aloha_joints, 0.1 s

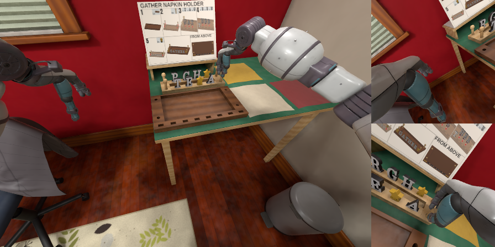R joints 104 52 -57 85 59 -70 28, 916 -386 84, -1 1 -100, 100 0 -1, 13, tips 22 40 153, 30 72 154, 6 74 155. L joints 82 49 -27 120 48 -98 40, 731 279 135, 0 0 -100, -100 0 0, 119, tips 22 14 152, 30 -130 154, 6 -130 154. Torso joints 273. Base. Camera 256 -18 459, 65 -15 -75, -23 -97 0
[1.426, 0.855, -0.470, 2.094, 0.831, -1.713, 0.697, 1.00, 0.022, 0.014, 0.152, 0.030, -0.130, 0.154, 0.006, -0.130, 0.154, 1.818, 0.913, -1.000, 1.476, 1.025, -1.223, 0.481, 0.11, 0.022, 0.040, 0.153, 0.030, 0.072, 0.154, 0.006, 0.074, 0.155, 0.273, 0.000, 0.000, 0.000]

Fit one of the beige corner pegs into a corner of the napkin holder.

[1.425, 0.856, -0.470, 2.095, 0.831, -1.712, 0.697, 1.00, 0.022, 0.014, 0.152, 0.030, -0.130, 0.154, 0.006, -0.130, 0.154, 1.832, 0.911, -0.993, 1.476, 1.031, -1.242, 0.477, 0.00, 0.023, 0.055, 0.148, 0.029, 0.064, 0.151, 0.006, 0.067, 0.152, 0.273, 0.000, 0.000, 0.000]
